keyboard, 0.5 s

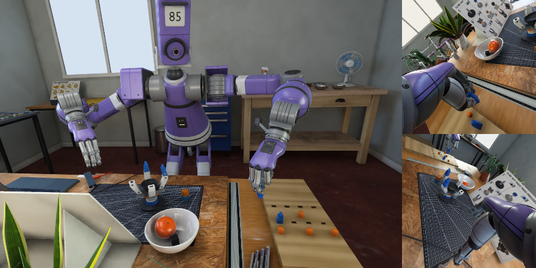R -408 308 711, -1 100 0, 63 1 -77, 96, tips 15 -12 123, 21 106 124, 4 106 125, -13 107 122. L 154 344 532, 1 100 -1, 67 0 74, 9, tips 15 -32 124, 24 -56 126, 6 -56 125, -10 -43 56. Base. Camera 479, -1 32 95, 100 4 0

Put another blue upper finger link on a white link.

L> a83 r18 w15 e29 x9 index 0 1 0
